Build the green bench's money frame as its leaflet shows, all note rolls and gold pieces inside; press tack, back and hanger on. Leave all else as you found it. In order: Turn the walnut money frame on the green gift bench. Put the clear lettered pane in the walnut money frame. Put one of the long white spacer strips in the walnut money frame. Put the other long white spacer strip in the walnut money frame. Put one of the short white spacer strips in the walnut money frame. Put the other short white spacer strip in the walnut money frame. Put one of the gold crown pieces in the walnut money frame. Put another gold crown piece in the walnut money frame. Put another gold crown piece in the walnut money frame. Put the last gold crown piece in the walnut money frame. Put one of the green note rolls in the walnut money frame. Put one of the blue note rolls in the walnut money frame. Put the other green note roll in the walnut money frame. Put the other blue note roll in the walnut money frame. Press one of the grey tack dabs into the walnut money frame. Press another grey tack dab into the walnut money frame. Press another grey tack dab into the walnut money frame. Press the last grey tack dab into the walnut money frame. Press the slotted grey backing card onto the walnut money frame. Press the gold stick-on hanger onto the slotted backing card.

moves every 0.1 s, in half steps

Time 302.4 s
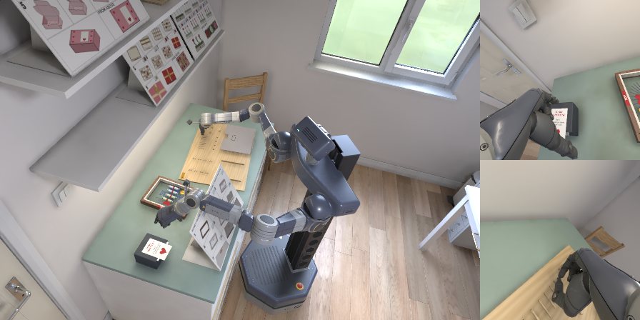C545 R465840656499600505478495597001t517534607i519556608m507544567r490541560l478541554e548768626 L445801458496599513599502517064t515507625i515399625m506456574r491460566l479460560e544749419

R466492431500464500500
R465492433500464500500
R465492433500464500500
R465494433499464502500
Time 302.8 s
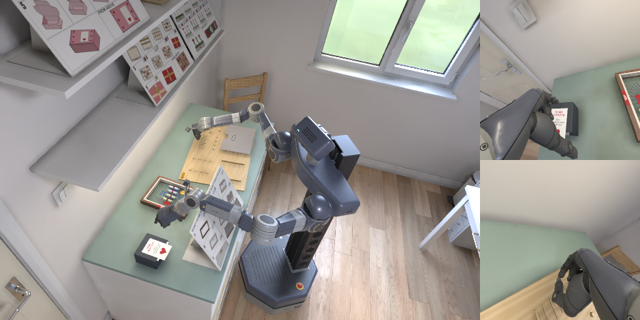C545 R457839642498600504452495588001t517534607i519556608m507544567r490541560l478541554e547767625 L445801458496599513599502517064t515507625i515399625m506456574r491460566l479460560e544749419

R466494431499464502500e486496493
R468494432500464500500
R467494434500464500500
R466496431497464501500
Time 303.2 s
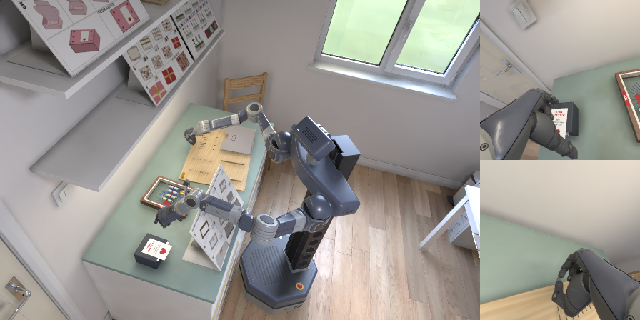C545 R449838627497600503430496571001t517534607i519556608m507544567r490541560l478541554e545767624 L445801458496599513599502517064t515507625i515399625m506456574r491460566l479460560e544749419

R467496434499464502500
R465496433500464500500e476500486
R466498431500464500500
R465498433500466500500
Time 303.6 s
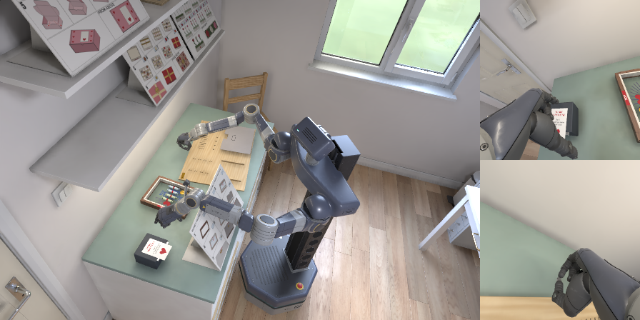C545 R441838612497600502413496550001t517534607i519556608m507544567r490541560l478541554e540768622 L445801458496599513599502517064t515507625i515399625m506456574r491460566l479460560e544749419

R467498434500466500500
R467498434499464502500
R468500432499464502500e471512482
R467500434500464500500
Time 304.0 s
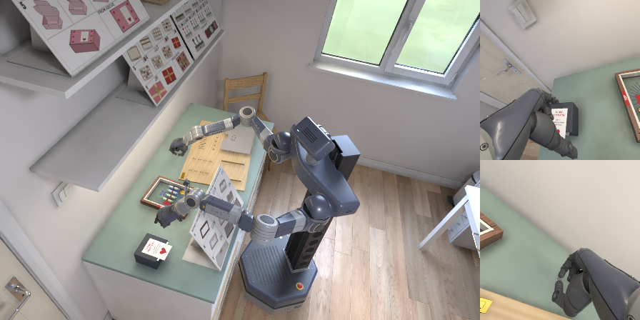C545 R433838597496600501403496524001t517534607i519556608m507544567r490541560l478541554e535771618 L445801458496599513599502517064t515507625i515399625m506456574r491460566l479460560e544749419

R465500433500464500500
R465502433499464502500
R466502431499464502500
R468502432500464500500
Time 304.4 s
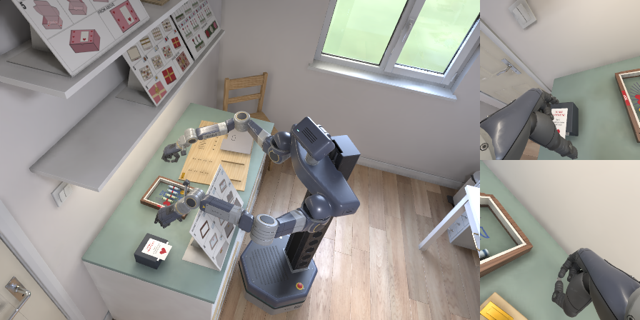C545 R425839582496600500400496497001t517534607i519556608m507544567r490541560l478541554e527776613 L445801458496599513599502517064t515507625i515399625m506456574r491460566l479460560e544749419

R467502434500464500500e459522461
R467502434500464500500
R465498433501464503500
R467500434501466503500
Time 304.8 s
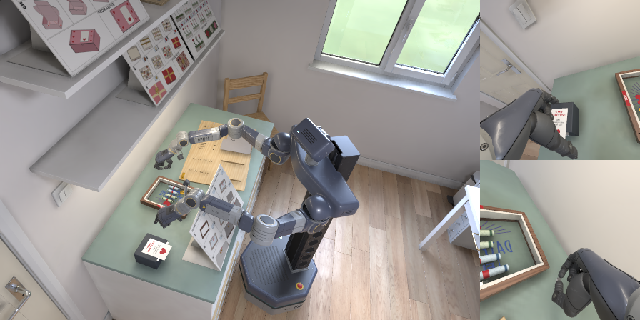C545 R417840568496600499405496470001t517534607i519556608m507544567r490541560l478541554e519781604 L445801458496599513598502517064t515507625i515399625m506456574r491460566l479460560e544750419

R475502446500472500500
R483502461500478500500
R492500479
hold
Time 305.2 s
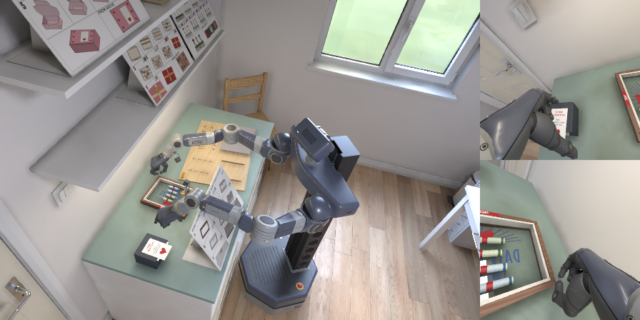C545 R413840561497600498409496458001t517534607i519556608m507544567r490541560l478541554e513785595 L445801458496599513599502517064t515507625i515399625m506456574r491460566l479460560e544750419

hold
hold
hold
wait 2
R501506498
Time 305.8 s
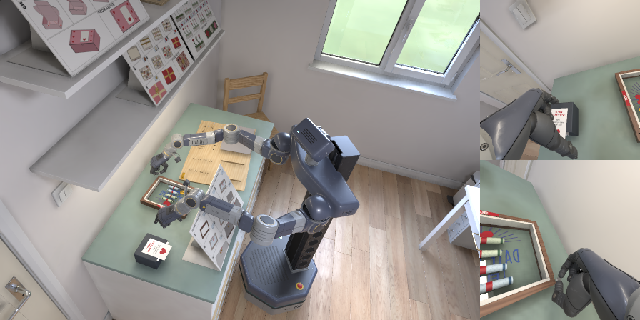C545 R413840561496600498409496458001t517534607i519556608m507544567r490541560l478541554e513785595 L445801458496599513599502517064t515507625i515399625m506456574r491460566l479460560e544750419

R501514498
R501518498
R501516498
R501514498
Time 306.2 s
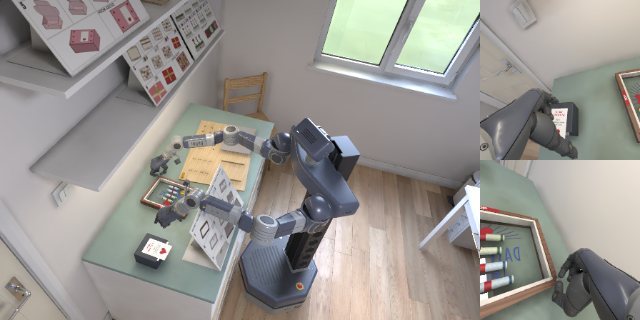C545 R413844561496600498409496458001t517534607i519556608m507544567r490541560l478541554e513787594 L445801458496599513599502517064t515507625i515399625m506456574r491460566l479460560e544750419

R503510499
R503506499
Ri501498499
Rt500501500i500499500
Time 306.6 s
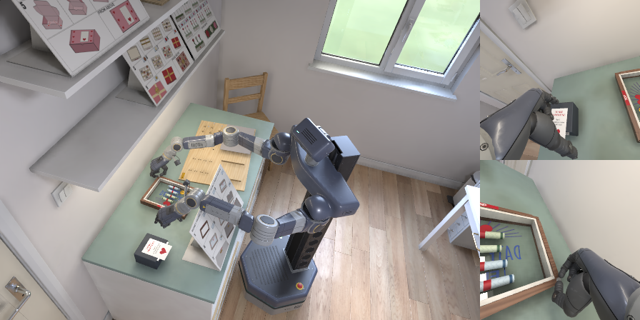C545 R412846561496600498409496458001t517534606i519556608m507544567r490541560l478541554e513788594 L445801458496599513599502517064t515507625i515399625m506456574r491460566l479460560e544750419

R503498499t500499500i500501500
Rt500498500i499502500
Rt500499500i500501500
R504496497t500498500i500502500
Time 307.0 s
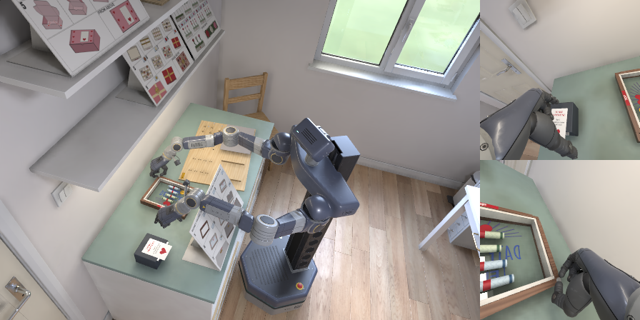C545 R412846561496600498409496458003t517533606i518557608m507544567r490541560l478541554e512788594 L445801458496599513599502517064t515507625i515399625m506456574r491460566l479460560e544750419

Rt500497500i500503500
Rt500499500i499505500m500500502r500500502l500500501
Rt500501500i499503500m500499504l501499503
Rm500500505l501498503
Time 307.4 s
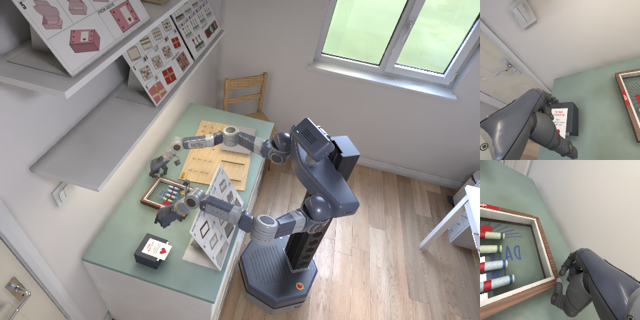C545 R412846561496600498409496458006t517532606i518561608m507544569r490541561l478540555e513788594 L445801458496599513599502517064t515507625i515399625m506456574r491460566l479460560e544750419

Rm500499503r500500502l501499503
Rm500500502r500500502l500500502
Rm500500502r500500502l500500502
R504496500r500500502
R506490501502500496500
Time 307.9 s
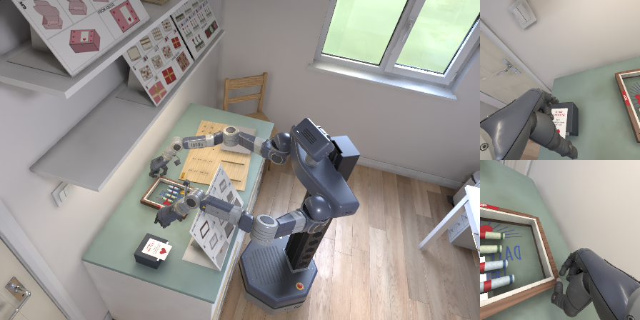C545 R412845561496600498409496458005t517533606i518561608m507543574r490541564l479539559e513788594 L445801458496599513599502517064t515507625i515399625m506456574r491460566l479460560e544750419

R510484502503500493500
R515486505507500486500r500499501
R520494509509500482500
R517504506507500486500
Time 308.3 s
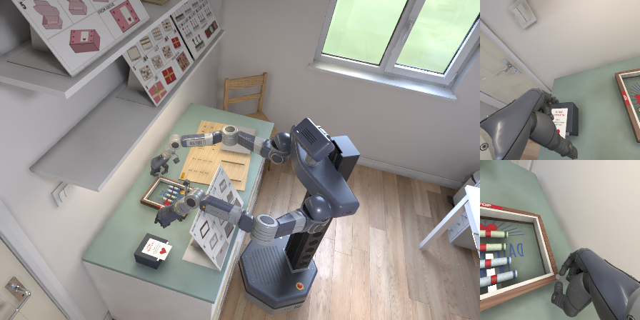C545 R415844562506600502409506458005t517533606i518561608m507543574r490540566l479539559e511785591 L445801458496599513599502517064t515507625i515399625m506456574r491460566l479460560e544750419

R510510502503500493500
R507516499
R504522500503500499500
R507528499
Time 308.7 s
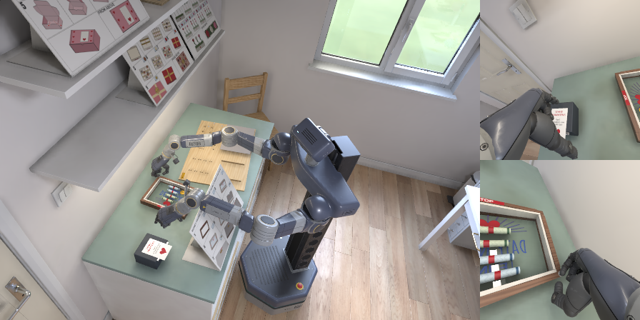C545 R416845563508600504409509459004t517533606i518560606m507543574r490540566l479539559e510786590 L445801458496599513599502517064t515507625i515399625m506456574r491460566l479460560e544750419

R509534500
Ri499502504
R511530501
R511530501i499504507
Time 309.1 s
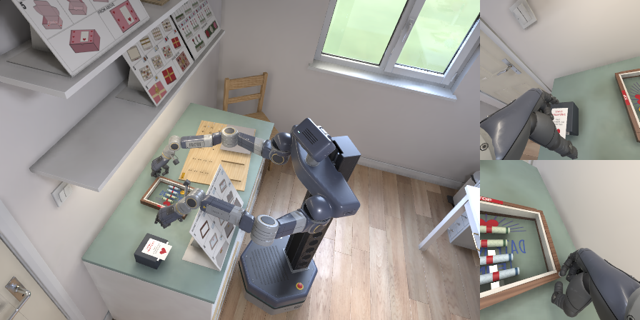C545 R416846562507600504409508459004t517533606i519559603m507543574r490540566l479539559e510786590 L445801458496599513599502517064t515507625i515399625m506456574r491460566l479460560e544750419

hold
Ri498505508
Ri498506509
Ri498507509
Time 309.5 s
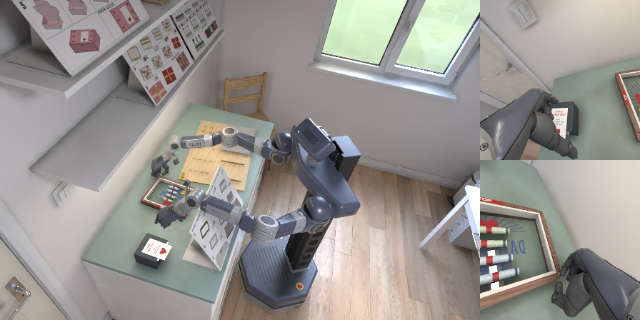C545 R415846562507600504409508459003t517533606i519558605m507543574r490540566l479539559e510786589 L445801458496599513599502517064t515507625i515399625m506456574r491460566l479460560e544750419

Ri498508509
hold
Ri498509509
hold
Ri497510509
hold
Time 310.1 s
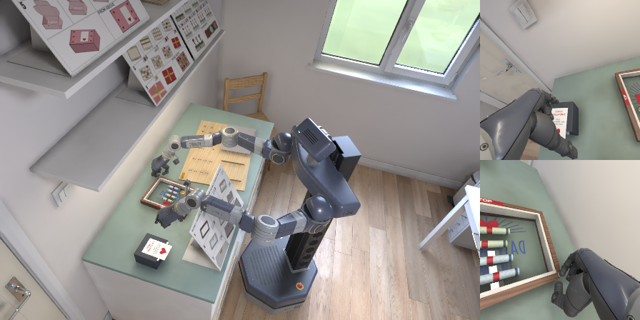C545 R416845562507600504409507459004t517533606i518559607m507543574r490540566l479539559e510786590 L445801458496599513599502517064t515507625i515399625m506456574r491460566l479460560e544750419

Ri497511508 L496502503
L495502502
Ri497512508
hold
hold
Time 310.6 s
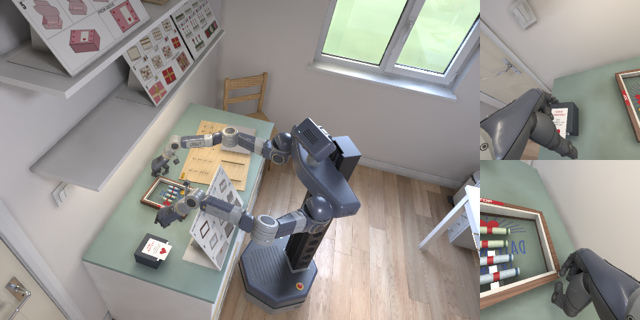C545 R416845562507600504409507459004t517533606i518559607m507543574r490540566l479539559e510786590 L445801458496599513599502517064t515507625i515399625m506456574r491460566l479460560e543751420

R510522502i497513508
R508508502
R505492503e497484496
R505476504
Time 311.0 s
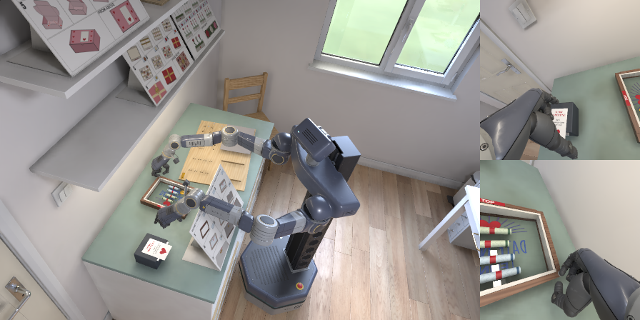C545 R417844563509600504410510459006t517533606i517563611m507543574r490540566l479539559e510785590 L445802458496599513599502517064t515507625i515399625m506456574r491460566l479460560e543751420

R511468519501504498500 L502498501
R523470535500508500500i501498498
R537478562499514502500i502492494
R548488582498518504500t500501500i499511501
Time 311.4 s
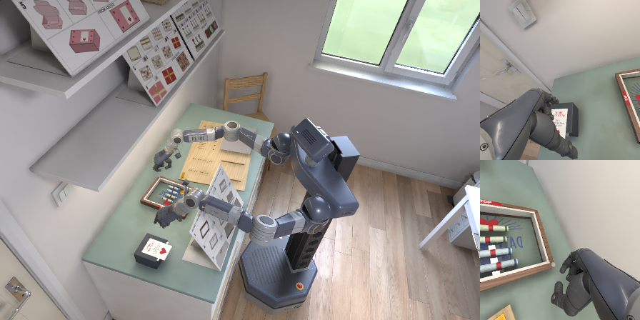C545 R420839570509600504407510464008t517532606i517567612m507543574r490540566l479539559e515781599 L444802458496599513599502517064t515507625i515399625m506456574r491460566l479460560e544751420

R551494593500520504500t500499500i501497497
R550494595501522503500t500500499i501494496e561490564
R551494593499522502500i502489495e559486557
R553494594499522502500t500498500i500496498e560490551
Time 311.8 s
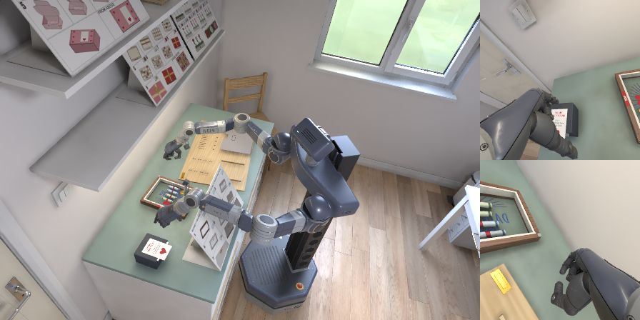C545 R431837591507600502402507480006t517532606i518564608m507543574r490540566l479539559e529779614 L444801458496599513599502517064t515507625i515399625m506456574r491460566l479460560e544750420

R553496594499522502500t500501499i500497498m500500498r500500499l500500499e561496544
R552494595498522504500t500497500i500499499m499500500r500501500l501500500e561500540
R552496595500520504500t500501500i500496499m500500499r500500499l500500499e559500534
R552496595501520503500t500500501i500501501m500500501r500500501l500500501e555498528
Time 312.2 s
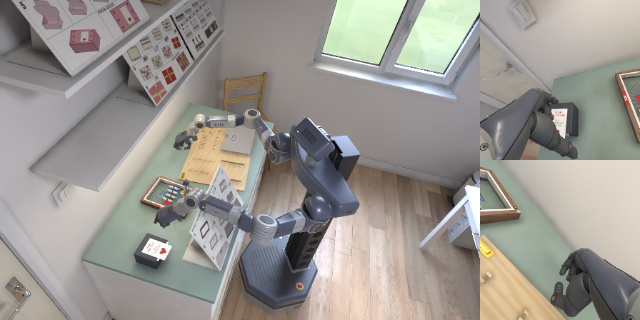C545 R442837613504600501400504496007t517531605i518561607m506543573r490540565l479539559e544778624 L444802458496599513599502517064t515507625i515399625m506456574r491460566l479460560e544751419

R551496593499522502500e553496523
R551496593501522503500t500499501
R552498595501522503500t500499500
R552500595501522503500t500499500
